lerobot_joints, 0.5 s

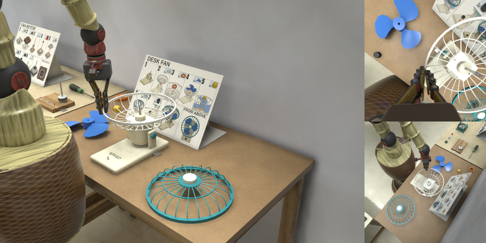R joints -21 -8 36 124 -3 26 -34, 357 123 175, 3 -1 -100, 85 -53 3, 3. Torso joints 248. Camera -146 -1129 779, 50 74 -45, 82 -57 0
{"j1.pos": -21.5, "j2.pos": -8.2, "j3.pos": 36.1, "j4.pos": 124.4, "j5.pos": -2.6, "j6.pos": 26.2, "j7.pos": -34.4, "grip.pos": 2, "t1.pos": 248.4}

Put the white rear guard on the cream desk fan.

{"j1.pos": -21.6, "j2.pos": -8.1, "j3.pos": 36.1, "j4.pos": 124.3, "j5.pos": -2.8, "j6.pos": 26.1, "j7.pos": -34.0, "grip.pos": 12, "t1.pos": 248.3}
